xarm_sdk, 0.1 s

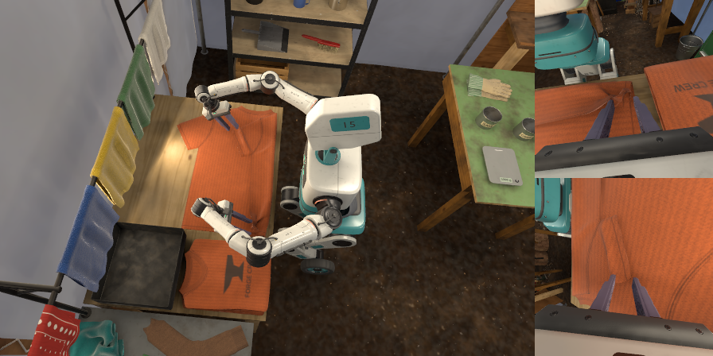R 495 -267 837, -48 -1 -88, 88 1 -48, 39. L 355 241 834, -71 -2 -70, -2 100 0, 44. Base. Camera 306 747 2304, -1 -46 -89, -99 -9 6
right.set_servo_cartesian([495.1, -267.3, 836.8, -151.5, 0.1, 90.5])
right.set_gripper_position(258)
left.set_servo_cartesian([355.0, 240.6, 833.8, -179.8, -45.2, -179.1])
left.set_gripper_position(295)
base.move(0.0, 0.0, 0.0)

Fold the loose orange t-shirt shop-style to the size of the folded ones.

right.set_servo_cartesian([508.3, -267.0, 849.1, -157.4, -0.1, 90.8])
left.set_servo_cartesian([364.2, 242.2, 845.2, -179.6, -40.0, -179.2])
base.move(0.1, 0.0, 0.0)
